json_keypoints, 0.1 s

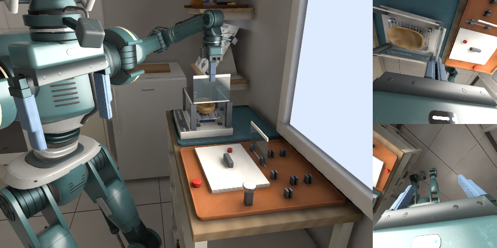R 356 -217 342, 0 0 -100, 0 -100 0, 110. L 264 469 245, 1 0 -100, 61 -79 1, 3. Base. Camera 683 -456 501, -46 79 -40, 87 49 -2
{"right": {"points": [355.6, -217.0, 461.6, 355.6, -152.0, 341.6, 355.6, -282.0, 341.5]}, "left": {"points": [262.6, 469.5, 364.7, 270.6, 460.0, 244.8, 256.5, 478.1, 244.6]}, "base": [0.0, 0.0, 0.000]}

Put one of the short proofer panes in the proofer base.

{"right": {"points": [355.6, -217.1, 461.6, 355.5, -152.0, 341.6, 355.6, -282.0, 341.6]}, "left": {"points": [261.7, 469.1, 358.7, 268.8, 460.7, 238.8, 256.5, 476.6, 238.6]}}
